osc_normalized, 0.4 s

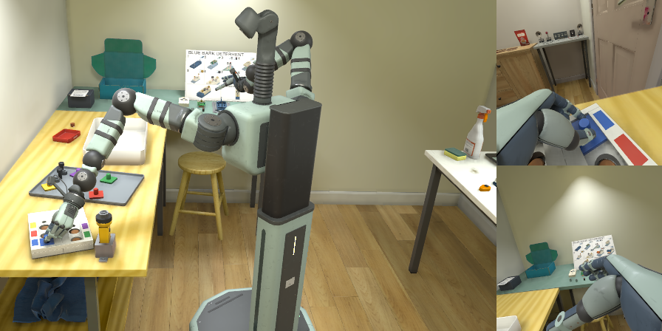R 521 -207 312, 80 42 -42, 54 -82 20, 81, tips 13 -10 103, 18 89 104, 3 90 105, -11 90 102. L 195 723 49, 25 58 -78, 92 -40 -1, 7, tips 13 -26 105, 13 -54 105, 6 -37 54, -8 -36 48. Base. Camera -1135 1197 911, 65 -63 -41, -67 -74 7

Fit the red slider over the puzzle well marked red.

[0.000, 0.000, 0.000, 0.000, 0.000, 0.000, -1.00, 0.000, 0.000, 0.000, 0.000, 0.000, 0.000, 0.000, 0.000, 0.000, 0.000, 0.000, 0.000, 0.001, 0.001, 0.020, 0.000, 0.000, 0.000, 0.46, -0.002, 0.072, 0.002, 0.000, -0.066, 0.001, 0.000, 0.000, 0.032, 0.000, 0.001, 0.021, 0.000, 0.000, 0.000]
